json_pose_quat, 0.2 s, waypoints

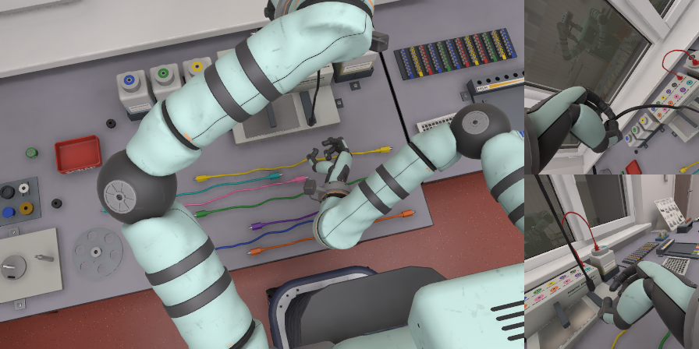R 465 32 872, 77 36 -53, 43 -90 0, 6, tips 15 26 90, 15 52 92, 6 37 62. L 534 117 1219, 1 23 -97, -100 -2 -1, 0, tips 14 -32 90, 16 -45 92, 6 -38 52. Base. Camera 190 215 1801, 25 -6 -97, -22 -98 0
{"right": {"position": [0.465, 0.032, 0.872], "rotation": [0.106, -0.852, -0.193, -0.475], "gripper": 0.006, "thumb": [0.015, 0.026, 0.090], "index": [0.015, 0.052, 0.092], "middle": [0.006, 0.037, 0.062]}, "left": {"position": [0.534, 0.117, 1.219], "rotation": [0.084, -0.709, 0.696, 0.078], "gripper": 0.000, "thumb": [0.014, -0.032, 0.090], "index": [0.016, -0.045, 0.092], "middle": [0.006, -0.038, 0.052]}, "base": [0.000, 0.000, 0.000]}

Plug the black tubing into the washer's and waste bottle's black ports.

{"right": {"position": [0.465, 0.034, 0.871], "rotation": [0.101, -0.854, -0.187, -0.475], "gripper": 0.005, "thumb": [0.015, 0.027, 0.090], "index": [0.015, 0.051, 0.092]}, "left": {"position": [0.532, 0.117, 1.225], "rotation": [0.091, -0.704, 0.699, 0.087], "thumb": [0.015, -0.037, 0.088], "index": [0.017, -0.040, 0.089]}}
